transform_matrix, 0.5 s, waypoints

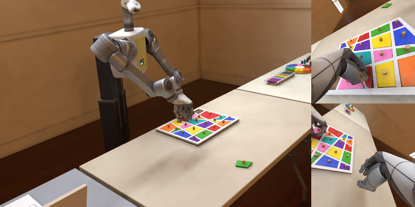R 455 -428 190, 0 0 -100, 82 57 0, 23, tips 15 31 134, 26 70 135, 7 70 135, -11 43 71. L 394 -52 46, -13 -5 -99, -98 17 12, 5, tips 17 -39 135, 25 -59 136, 6 -61 135, -11 -44 67. Base. Camera 740 -1994 892, -25 90 -35, 97 24 -7
right matrix: -0.566 0.824 -0.001 0.455 0.824 0.566 0.001 -0.428 0.001 -0.001 -1.000 0.190; gripper: 0.023; thumb: 0.015 0.031 0.134; index: 0.026 0.070 0.135; middle: 0.007 0.070 0.135; ring: -0.011 0.043 0.071
left matrix: -0.161 -0.979 -0.126 0.394 -0.984 0.168 -0.051 -0.052 0.071 0.116 -0.991 0.046; gripper: 0.005; thumb: 0.017 -0.039 0.135; index: 0.025 -0.059 0.136; middle: 0.006 -0.061 0.135; ring: -0.011 -0.044 0.067
base: 0.000 0.000 0.000

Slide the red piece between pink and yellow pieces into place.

right matrix: -0.567 0.824 -0.001 0.456 0.824 0.567 0.001 -0.428 0.001 -0.001 -1.000 0.190; ring: -0.011 0.043 0.070
left matrix: -0.166 -0.986 0.000 0.390 -0.986 0.166 -0.005 -0.054 0.005 -0.001 -1.000 0.037; gripper: 0.000; thumb: 0.017 -0.044 0.134; index: 0.025 -0.057 0.135; middle: 0.007 -0.061 0.135; ring: -0.011 -0.045 0.066
